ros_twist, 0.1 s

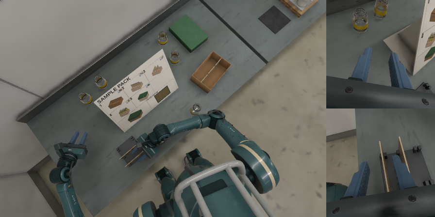R 311 172 138, -14 76 -64, 98 19 1, 40. L 526 348 207, 66 -46 -59, -57 -82 1, 30. Base. Camera 270 49 1121, 18 -11 -98, -50 -87 0

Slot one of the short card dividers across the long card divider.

right_twist: {linear: {x: -0.009, y: 0.046, z: -0.045}, angular: {x: 0.00, y: 0.00, z: 0.00}}
right_gripper: {position: 0.040}
left_twist: {linear: {x: 0.000, y: 0.000, z: 0.000}, angular: {x: 0.00, y: 0.00, z: 0.00}}
left_gripper: {position: 0.030}
cmd_vel: {linear: {x: 0.000, y: 0.000}, angular: {z: 0.00}}
